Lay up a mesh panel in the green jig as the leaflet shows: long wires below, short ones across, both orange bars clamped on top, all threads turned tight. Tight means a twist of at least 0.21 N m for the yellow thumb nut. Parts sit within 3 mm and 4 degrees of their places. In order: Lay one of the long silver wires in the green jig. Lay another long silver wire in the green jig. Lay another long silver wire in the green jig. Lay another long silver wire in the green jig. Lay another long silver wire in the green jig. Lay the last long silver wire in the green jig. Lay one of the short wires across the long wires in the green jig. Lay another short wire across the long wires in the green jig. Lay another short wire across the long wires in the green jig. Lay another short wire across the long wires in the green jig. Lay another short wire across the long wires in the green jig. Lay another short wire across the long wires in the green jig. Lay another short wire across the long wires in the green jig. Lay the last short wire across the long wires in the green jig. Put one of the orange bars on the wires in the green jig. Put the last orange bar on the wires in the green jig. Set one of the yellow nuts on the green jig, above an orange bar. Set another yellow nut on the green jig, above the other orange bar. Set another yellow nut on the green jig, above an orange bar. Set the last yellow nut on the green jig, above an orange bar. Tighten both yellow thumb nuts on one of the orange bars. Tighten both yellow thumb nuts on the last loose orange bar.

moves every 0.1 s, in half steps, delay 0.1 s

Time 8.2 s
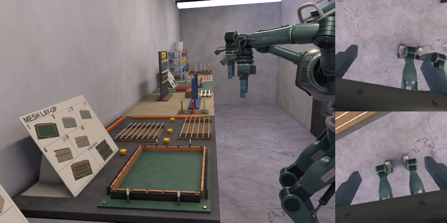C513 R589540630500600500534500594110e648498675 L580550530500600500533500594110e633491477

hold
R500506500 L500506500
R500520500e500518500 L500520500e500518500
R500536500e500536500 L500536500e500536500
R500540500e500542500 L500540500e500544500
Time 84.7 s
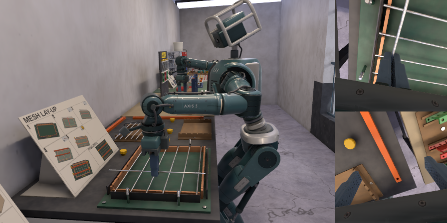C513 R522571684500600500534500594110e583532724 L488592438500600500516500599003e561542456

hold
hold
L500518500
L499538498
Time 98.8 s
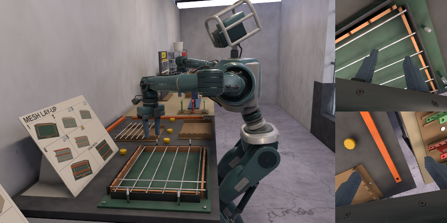C513 R522571684500600500534500594110e583532724 L481587521500600499578501563044e534526465

L485492605502530500500
L487492606500530500500
L485492605500532500500e433470575
L487492608502534500500e438472580
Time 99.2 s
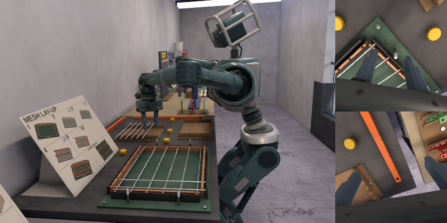C513 R522571684500600500534500594110e583533724 L477585547501600499592500540044e514518482

L485490607501532502500
L487490606502530500500
L487492608500532500500
L487492608500532500500e459492595
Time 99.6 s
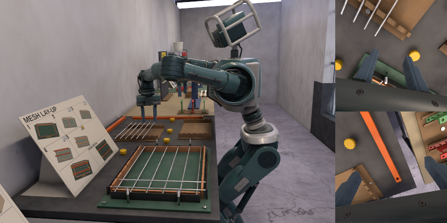C513 R522571684500600500534500594110e583532724 L475583570500600499599500517044e502515502

L485492605502532500500e467494595
L485492605502532500500e473500596
L486492602500530500500e480504596
L489494580500524502500
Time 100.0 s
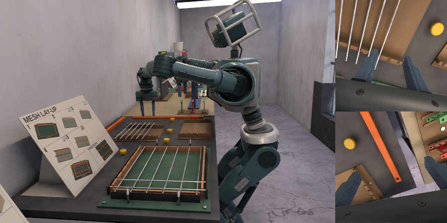C513 R522571684500600500534500594110e583532724 L472582593501600499600499493044e496515523

L493496558501516502500
L495498530502508500500
hold
hold
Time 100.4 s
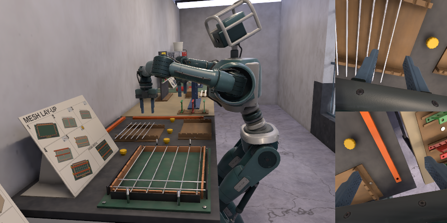C513 R522571684500600500534500594110e583532724 L471581601500600500599500485044e495516530

L500500498
hold
hold
L500522500500500500474
L500548498
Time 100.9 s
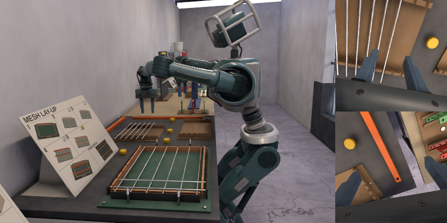C513 R522571684500600500534500594110e583532724 L471581601500600500599500485044e495517530

L500574498500502500500
L499584498e493534504
L500578498
L500562500
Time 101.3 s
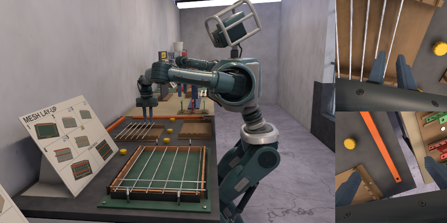C513 R522571684500600500534500594110e583533724 L471597600500600500599500484018e493524531

L498548500
L498538500
L500522500
hold
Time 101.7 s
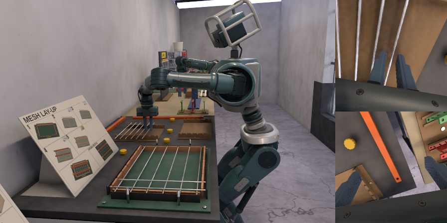C513 R522571684500600500534500594110e583533724 L471607600500600500599500484018e493529532

hold
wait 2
L500500500500500500482
hold
hold
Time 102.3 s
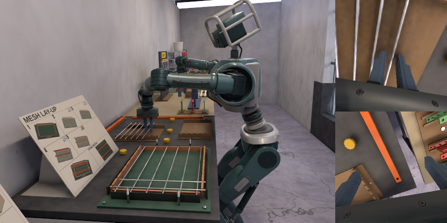C513 R522571684500600500534500594110e583533724 L471607600500600500599500484011e493529532

hold
hold
hold
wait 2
L500476500
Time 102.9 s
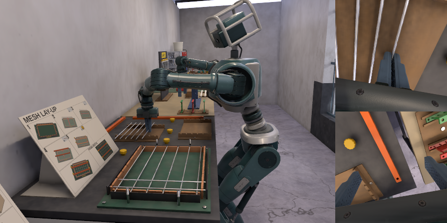C513 R522571684500600500534500594110e583533724 L471607600500600500599500484003e493529532

L501450496
L503432478500494500500e506460473
L508434457500486500500e511454453
L511454427500476500500e515466428
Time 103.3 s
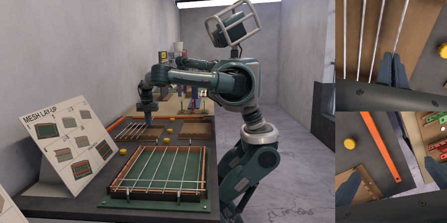C513 R522571684500600500534500594110e583532724 L471595596500600500599500489003e494521526

L514484405500468500500e521478408
L515496393500466498500
L517498391499466498500
L517500393498464500500
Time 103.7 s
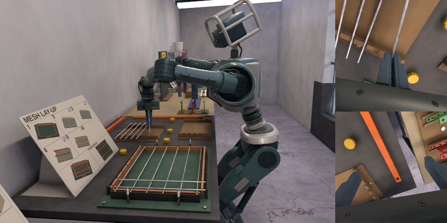C513 R522571684500600500534500594110e583532724 L475592574500600500599500514003e500519505

L517500391498464500500e546500408
L517500391500466498500e554504410
L515500391500466498500e562508410
L515500393500464500500e567512417
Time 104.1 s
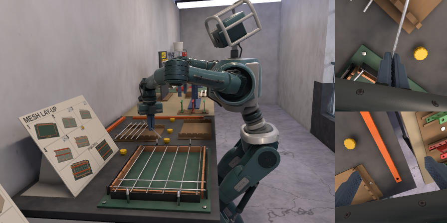C513 R522571684500600500534500594110e583533724 L478592550500600501592500539003e512520484

L516500395498464500500
L517500393498466500500
L515500393500466500500
L515500393500464500500
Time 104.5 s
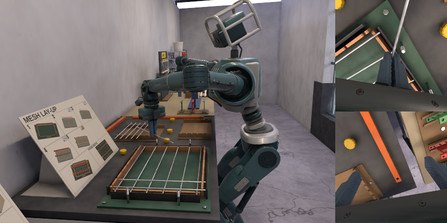C513 R522571684500600500534500594110e583532724 L482592527500600501578500562003e528525468

L515500391498464500500
L515500391498466500500
L515500393498466500500
L515500393500466500500
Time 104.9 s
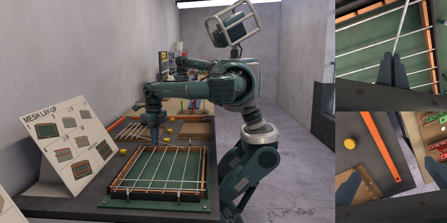C513 R522571684500600500534500594110e583532724 L485592503500600500559500581003e547534459

L515498393500466500500
L515498393498464500500
L515500393499464498500e550532495
L515500393500466498500e546536496
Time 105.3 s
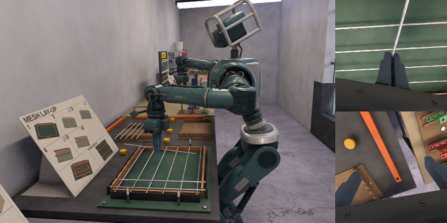C513 R522571684500600500534500594110e583532724 L489592480500600500536500593003e560541456

L514500398500468500500e535524498
L511500418498474500500e525514500
L509500443498482500500
L503500470498490500500
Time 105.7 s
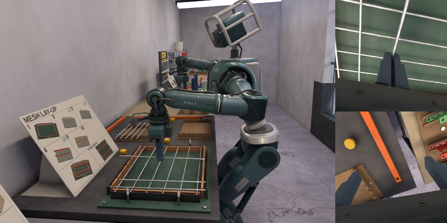C513 R522571684500600500534500594110e583532724 L492592462500600501517499599003e566546456

L500500490
hold
hold
L500518502
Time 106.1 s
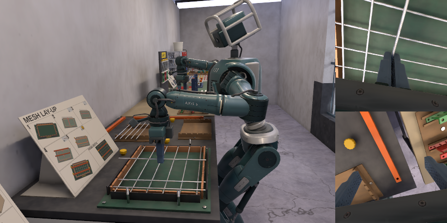C513 R522571684500600500534500594110e583532724 L492592461501600500515500599003e566546456

L498538501
L498546501500500502500
L500544502
L500534500
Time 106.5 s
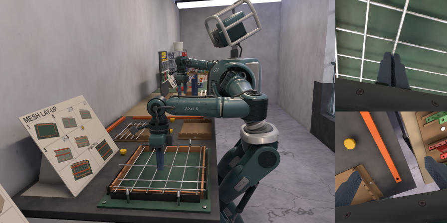C513 R522571684500600500534500594110e583532724 L492601461500600500515500599003e567546456

L500524500
L500516500
L500514500
L500508500
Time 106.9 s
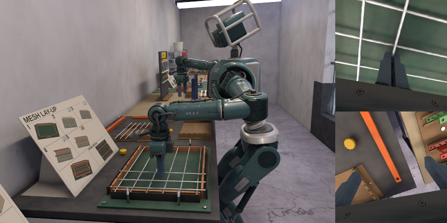C513 R522571684500600500534500594110e583532724 L492605461500600500515500599003e567545456

L500504500500500500513
hold
hold
hold
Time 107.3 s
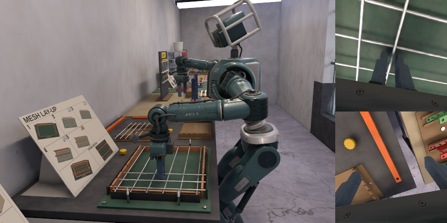C513 R522571684500600500534500594110e583532724 L492606461500600500515500599016e567545456

hold
hold
L500474500
L499450506500502500528
L496436528500510500500
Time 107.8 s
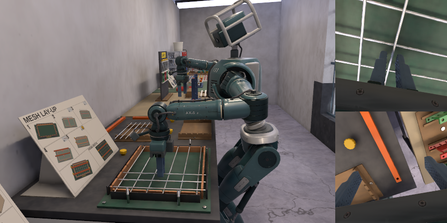C513 R522571684500600500534500594110e583532724 L492600462500600500516500599020e567545456

L490438551500516500500
L484456578500524498500
L481480598500532498500
L481490608500536500500
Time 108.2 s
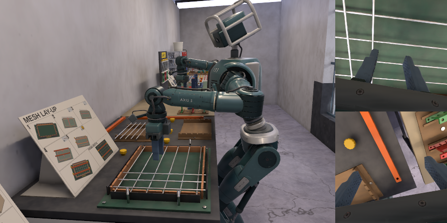C513 R522571684500600500534500594110e583532724 L488591477500600500533500594044e560541456

L479492608500534500500
L479492608500534500500
L479492608500534500500
L479490606500534500500e426456528
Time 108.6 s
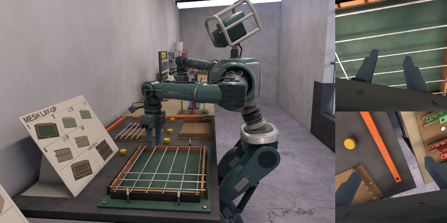C513 R522571684500600500534500594110e583532724 L484589501500600499556501583044e546534459

L479490608502536500500e424446536
L479490608502534500500e422452543
L479492608500534500500e417458555
L479492606500534500500e423464558
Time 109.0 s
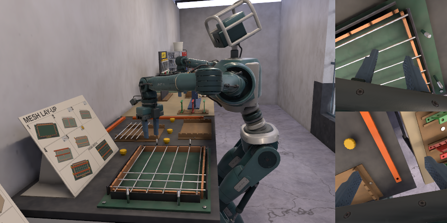C513 R522571684500600500534500594110e583532724 L480587521500600499573501568044e533525466

L479490608502534500500e425468567
L479490608502534500500e430470572
L477492606502534500500
L477490606500534500500
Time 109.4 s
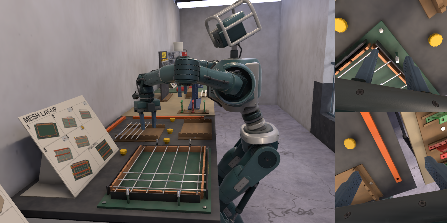C513 R522571684500600500534500594110e583532724 L474585548500600499590500544044e513517484

L479492606500534500500
L479490608502536500500e450488589
L479492608502536500500
L479490608502534500500
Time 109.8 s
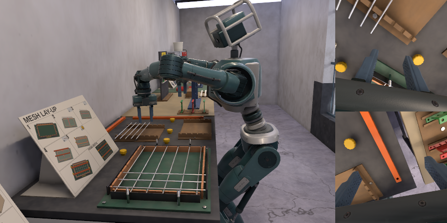C513 R522571684500600500534500594110e583532724 L470583571500600500598500519044e501515504

L479492606500534500500
L477492606500534502500e476500601
L480492602500532502500
L485492581502526500500
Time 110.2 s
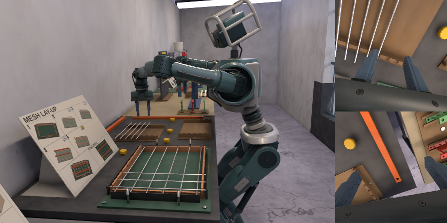C513 R522571684500600500534500594110e583532724 L466582591500600499600500496044e496515521

L489496557502518500500
L492498527
hold
L498500500
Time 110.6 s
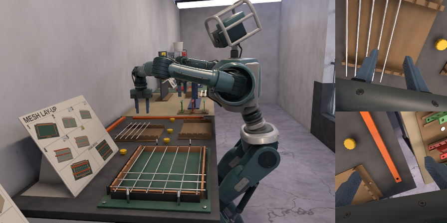C513 R522571684500600500534500594110e583532724 L464581602500600500599500486044e495517534

L500500500500500500500
hold
L500502500500500500474
L498522500
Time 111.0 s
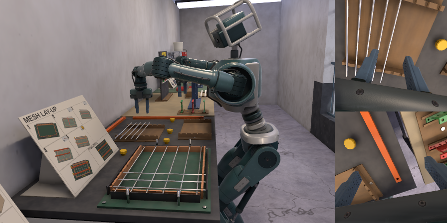C513 R522571684500600500534500594110e583532724 L464581602500600500599500485043e495517534

L499546498500502500500
L500570498e494530501
L500586498e493536504
L500578500e492538506
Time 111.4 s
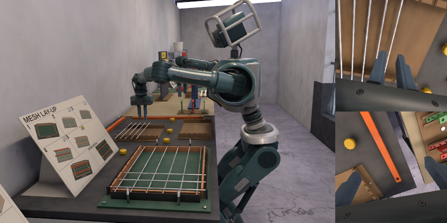C513 R522571684500600500534500594110e583533724 L464595601500600500599500485018e493524534

L500562500e495532503
L500548500e497524505
L500540500e499516506
L500520502e500510502
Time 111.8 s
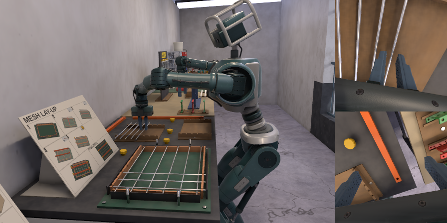C513 R522571684500600500534500594110e583532724 L464606601500600500599500484018e493529535

hold
hold
hold
L498500500500500500482
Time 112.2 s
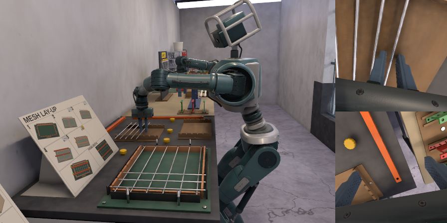C513 R522571684500600500534500594110e583533724 L464607601500600500599500484018e492530535

hold
hold
L500500500
hold
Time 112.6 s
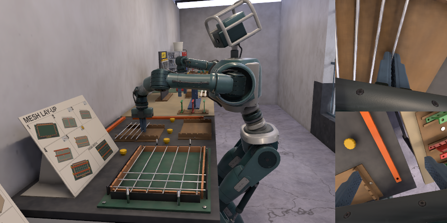C513 R522571684500600500534500594110e583533724 L464607601500600500599500484003e492530535

hold
L500478500
L501454496
L504434482500496500500
L510432465500490500500e508456459
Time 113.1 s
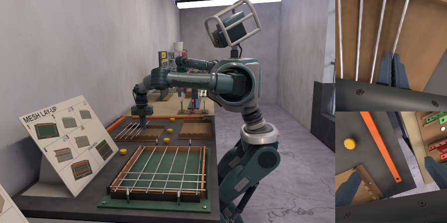C513 R522571684500600500534500594110e583533724 L464601601500600500599500485003e493526533

L515452438500478500500e511460435
L520480416500468500500e516472415
L522496405500466498500e520484408
L524500399500464498500e526488406
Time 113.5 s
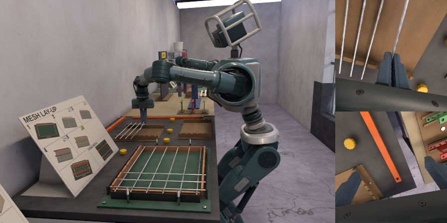C513 R522571684500600500534500594110e583532724 L467592586499600500600501503003e496519516

L524500397499464498500
L523500401498464500500
L523500401498464500500
L524502399500466498500e552500411
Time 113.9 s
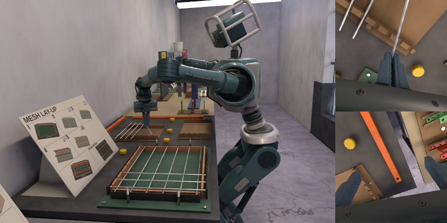C513 R522571684500600500534500594110e583533724 L472592564500600500596500530003e505518496

L524500399500466498500
L523500401500464500500
L523500401498464500500
L524500399498464500500
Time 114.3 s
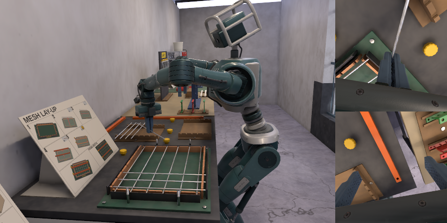C513 R522571684500600500534500594110e583533724 L477592542500600501584500554003e518521477

L523500401498466500500e575520435
L523500401500466500500
L523500401500464498500
L523500401500464498500
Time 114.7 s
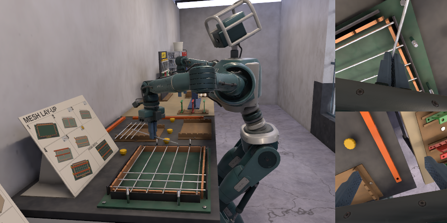C513 R522571684500600500534500594110e583533724 L483592521500600501567500574003e536527464

L521500400498466500500
L521500400498466500500
L522500398498464500500
L521498400500464500500
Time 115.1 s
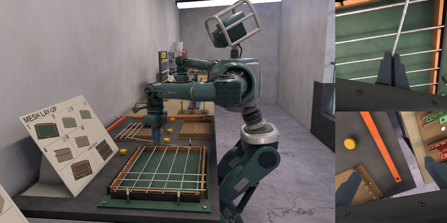C513 R522571684500600500534500594110e583533724 L488592499500600501545499589003e553537457

L521498402500466500500
L522500407498468500500e550538497
L518500424498474500500
L510500449498482500500
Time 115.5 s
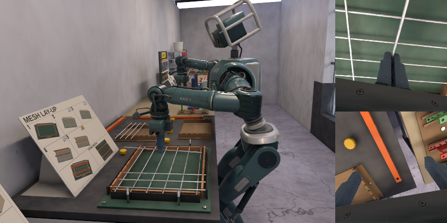C513 R522571684500600500534500594110e583532724 L493592478500600500522500598003e565545456

L506500473498490500500
hold
hold
hold
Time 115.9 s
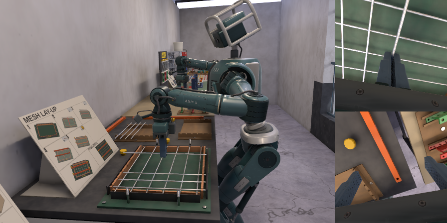C513 R522571684500600500534500594110e583532724 L494592473500600500515500599003e567546456

L498518501
L498538501500500498500
L498548500
L498544500
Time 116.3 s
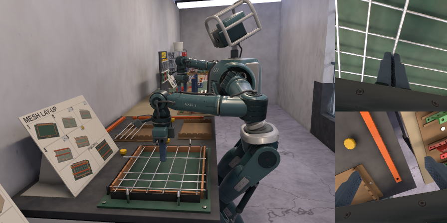C513 R522571684500600500534500594110e583532724 L493598473501600500515500599003e566546456

L500534502
L500524502
L500518500
L500514500
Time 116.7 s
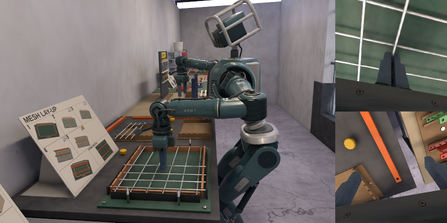C513 R522571684500600500534500594110e583532724 L493604474501600500516500599003e566545456

L500510500
L500508500500500498513
hold
hold
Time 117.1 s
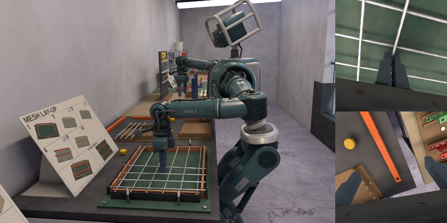C513 R522571684500600500534500594110e583532724 L493606473501600500516500599013e566545456

hold
L500498500
hold
hold
L500476500
